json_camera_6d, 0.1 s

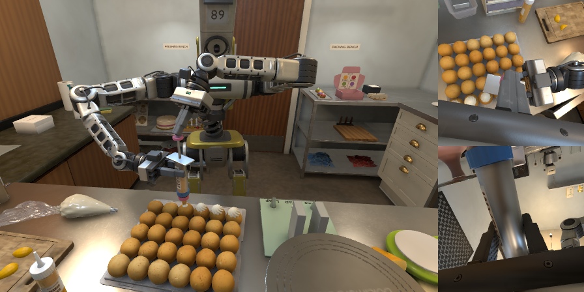R -105 72 687, 96 11 -25, 27 -42 86, 33. L -115 -42 635, -39 91 -14, -80 -26 53, 0. Base. Camera 560, 0 -90 -44
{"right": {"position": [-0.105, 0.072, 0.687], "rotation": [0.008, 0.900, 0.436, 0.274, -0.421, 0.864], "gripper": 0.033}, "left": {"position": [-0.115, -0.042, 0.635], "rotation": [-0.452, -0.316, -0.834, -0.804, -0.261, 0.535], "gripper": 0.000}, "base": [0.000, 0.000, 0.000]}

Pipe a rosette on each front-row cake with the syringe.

{"right": {"position": [-0.103, 0.067, 0.688], "rotation": [0.008, 0.902, 0.431, 0.274, -0.416, 0.867], "gripper": 0.000}, "left": {"position": [-0.112, -0.040, 0.641], "rotation": [-0.454, -0.309, -0.836, -0.804, -0.261, 0.533], "gripper": 0.000}, "base": [0.000, 0.000, 0.000]}
